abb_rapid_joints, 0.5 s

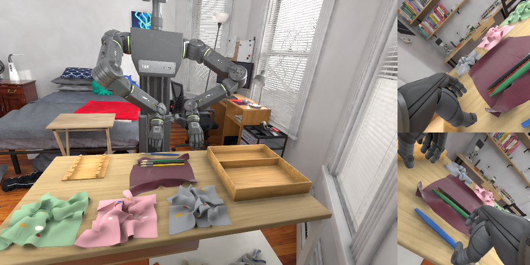R joints 70 5 -134 103 22 -81 138, 370 -4 38, 4 -1 -100, 99 -11 4, 23, tips 14 14 91, 14 64 92, 5 36 63, -8 34 55, -18 33 50. L joints 65 44 -121 116 -5 -70 113, 428 153 79, 17 0 -99, -99 0 -17, 44, tips 13 -11 105, 18 -67 105, 3 -68 105, -11 -68 102, -23 -70 91. Torso joints 858. Base. Camera 1273 -71 499, -89 26 -37, 25 96 8
T_ROB_R: MoveAbsJ [70.1,5.0,-134.3,103.5,21.6,-81.3,137.6], vmax, fine, tool0;
T_ROB_R: g_MoveTo 23.3;
T_ROB_R: Set_thumb [13.7,14.1,90.8];
T_ROB_R: Set_index [13.6,63.8,91.6];
T_ROB_R: Set_middle [5.3,36.4,62.5];
T_ROB_R: Set_ring [-8.3,33.7,55.4];
T_ROB_R: Set_little [-17.9,32.8,50.2];
T_ROB_L: MoveAbsJ [64.6,43.7,-120.8,116.2,-4.6,-70.3,113.4], vmax, fine, tool0;
T_ROB_L: g_MoveTo 44.0;
T_ROB_L: Set_thumb [12.7,-10.8,104.5];
T_ROB_L: Set_index [17.7,-67.5,105.1];
T_ROB_L: Set_middle [3.3,-67.5,105.2];
T_ROB_L: Set_ring [-10.5,-68.3,101.7];
T_ROB_L: Set_little [-23.2,-69.7,91.4];
Set_torso [858.2];
Set_base [0.0,0.0,0.0];

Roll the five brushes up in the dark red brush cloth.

T_ROB_R: MoveAbsJ [69.9,3.9,-135.0,102.8,23.8,-81.1,139.7], vmax, fine, tool0;
T_ROB_R: g_MoveTo 15.7;
T_ROB_R: Set_thumb [13.8,19.4,90.9];
T_ROB_R: Set_index [13.9,57.7,91.6];
T_ROB_R: Set_middle [4.9,36.2,62.0];
T_ROB_R: Set_ring [-8.4,33.8,55.3];
T_ROB_R: Set_little [-17.2,32.9,50.7];
T_ROB_L: MoveAbsJ [64.6,43.7,-120.8,116.1,-4.6,-70.2,113.4], vmax, fine, tool0;
T_ROB_L: g_MoveTo 44.1;
T_ROB_L: Set_index [17.6,-67.6,105.1];
T_ROB_L: Set_middle [3.3,-67.6,105.1];
T_ROB_L: Set_ring [-10.5,-68.5,101.7];
T_ROB_L: Set_little [-23.2,-69.9,91.4];
Set_base [-0.1,0.0,0.0];
